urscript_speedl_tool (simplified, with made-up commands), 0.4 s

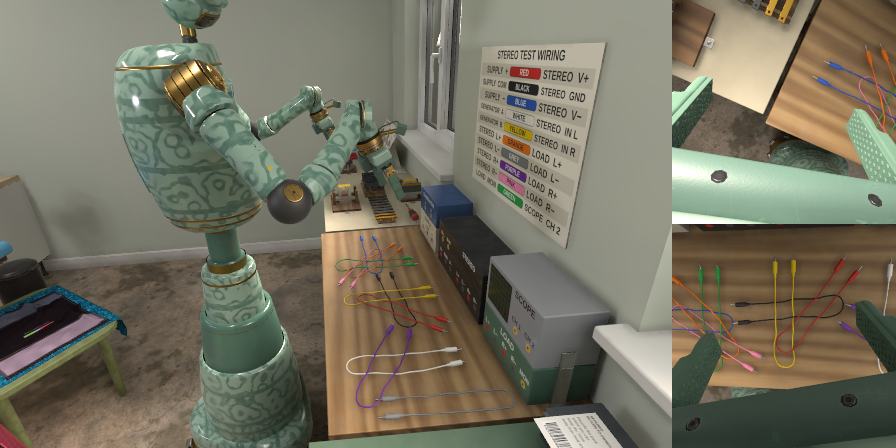R 122 337 977, 38 92 11, 26 0 -96, 110. L -26 338 1523, 38 92 12, 27 1 -96, 110. Base. Camera 707, -3 41 91, 100 7 0

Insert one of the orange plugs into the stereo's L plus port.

right: speedl(in_tool([-0.001, 0.000, -0.001, 0.00, 0.00, 0.00]), a=5)
right: rq_move(0)
left: speedl(in_tool([-0.001, -0.001, 0.000, 0.00, 0.00, 0.00]), a=5)
left: rq_move(0)
set_base([0.045, -0.025, -0.008])
